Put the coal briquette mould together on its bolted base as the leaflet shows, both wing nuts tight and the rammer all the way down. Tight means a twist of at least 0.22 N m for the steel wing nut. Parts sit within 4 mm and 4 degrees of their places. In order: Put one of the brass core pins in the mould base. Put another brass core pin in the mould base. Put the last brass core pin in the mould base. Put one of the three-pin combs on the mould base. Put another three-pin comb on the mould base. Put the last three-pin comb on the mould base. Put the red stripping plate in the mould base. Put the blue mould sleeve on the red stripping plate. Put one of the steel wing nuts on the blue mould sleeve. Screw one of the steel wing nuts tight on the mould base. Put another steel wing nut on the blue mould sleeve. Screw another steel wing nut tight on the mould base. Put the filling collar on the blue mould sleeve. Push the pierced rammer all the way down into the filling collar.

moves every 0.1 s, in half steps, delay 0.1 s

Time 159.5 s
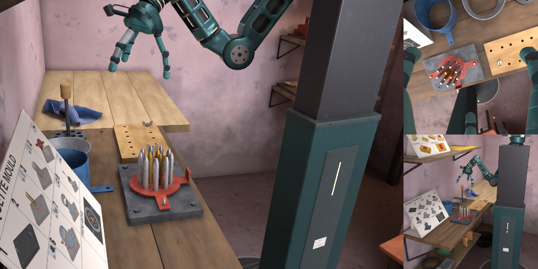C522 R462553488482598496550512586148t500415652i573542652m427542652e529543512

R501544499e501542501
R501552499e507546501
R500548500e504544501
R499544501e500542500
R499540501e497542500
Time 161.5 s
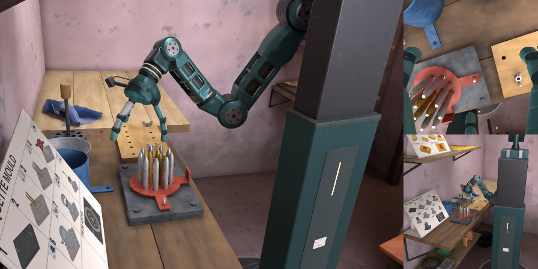C522 R462600487482598496550512586148t500415652i573542652m427542652e530588512

R500542500e500542500
R500542500e500542500
R500536500e496540499
R500524500e491534498
R500512500e494520500
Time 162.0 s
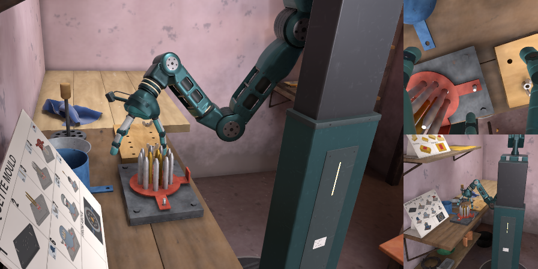C522 R462609487482598496550512586148t500415652i573542652m427542652e529598512

hold
hold
hold
hold
R484480499500504497500
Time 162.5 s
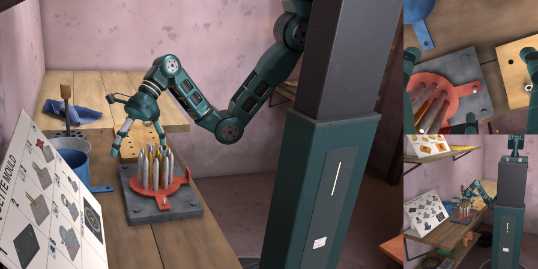C522 R462609487482598496550512586148t500415652i573542652m427542652e529599512

R466458496500508497500
R440456480500514494500
R422472461498518490500
R419484437500520489500
R429490421501522490500
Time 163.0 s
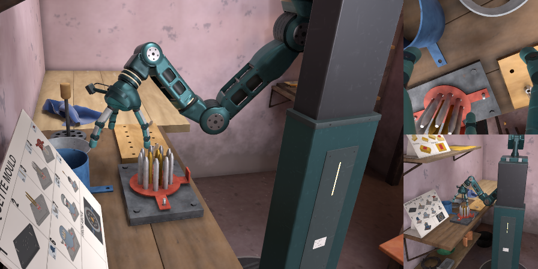C522 R444601478490600498563507578148t500415652i573542652m427542652e513587506

R435490411500522492500
R435490414500522492500
R430488422501522493500
R426488432500522494500
R435492446500518494500
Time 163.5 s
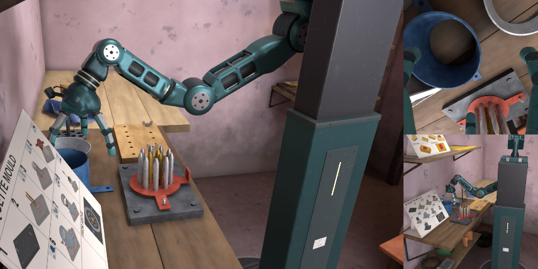C522 R427598458499600500577500564148t500415652i573542652m427542652e500565492

R452496461500512497500
R474496479500508500500
hold
R499500499
hold
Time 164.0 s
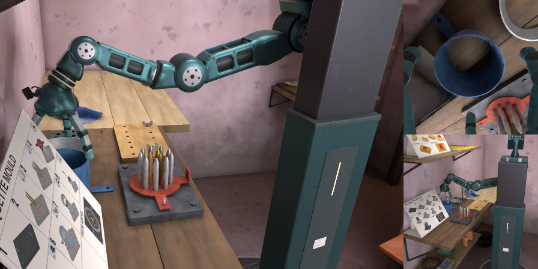C522 R422597454501600500580499560148t500415652i573542652m427542652e496553488

hold
R499514499t500504500i498499500m502499500
R500526497499500501500t500507500i496497500m505497500
R500536497
R499538499t500504500i496498500m504498500
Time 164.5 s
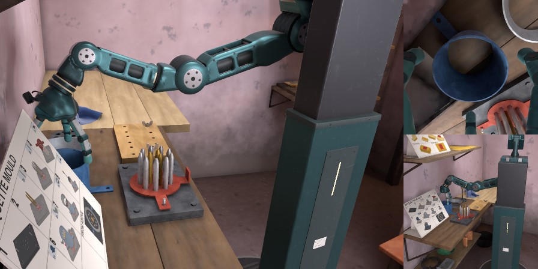C522 R421602454500600500580500560142t500422652i569540653m432539653e496555488

R500536500t500503501i496498500m504498500
R500532500i496498500m504498500
R500524500t500503500i496498500m504498500
R500516500i496498500m504498500
Rt500503500i496498500m504498500
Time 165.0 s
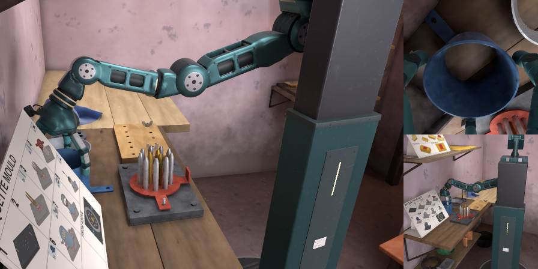C522 R422610454500600500580500560129t500426653i562536653m438536653e497557489

R500502500t500503500i496498500m499500500
Rt500503500i501500500
Rt500503500
Rt500503500
Rt500506501i490494501m510494502
Rt500520501i472484500m528484501
Rt500533499i456475495m544474496
Rt500537497i453473492m548472493
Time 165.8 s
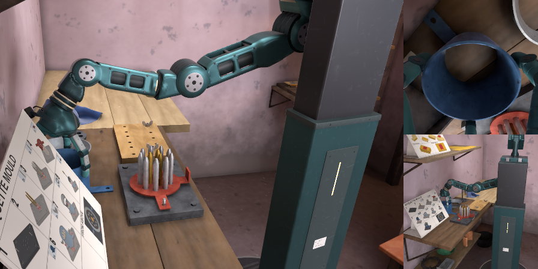C522 R421610454500600500580501560121t500432653i560534653m439535653e497557489

hold
Rm547473493
hold
R501494501
R506470505500498500500
R512442514500496500500
R527412530499490501500
R546394548500484503500
